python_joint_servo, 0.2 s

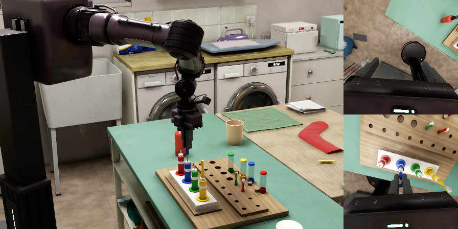R joints 80 77 -110 117 -64 -16 131, 339 -334 191, 0 0 -100, -8 -100 0, 8. L joints -2 135 22 124 -73 46 141, 369 300 534, 0 0 -100, 0 -100 0, 110. Torso joints 921. Base. Camera -718 -1385 809, 65 69 -32, 72 -69 -3
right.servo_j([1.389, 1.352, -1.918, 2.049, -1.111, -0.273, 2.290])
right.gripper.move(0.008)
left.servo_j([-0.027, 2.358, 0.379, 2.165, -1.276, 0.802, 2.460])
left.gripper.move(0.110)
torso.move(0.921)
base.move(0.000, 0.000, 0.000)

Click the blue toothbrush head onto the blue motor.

right.servo_j([1.388, 1.352, -1.918, 2.050, -1.110, -0.272, 2.289])
right.gripper.move(0.000)
left.servo_j([-0.025, 2.357, 0.378, 2.167, -1.277, 0.802, 2.460])
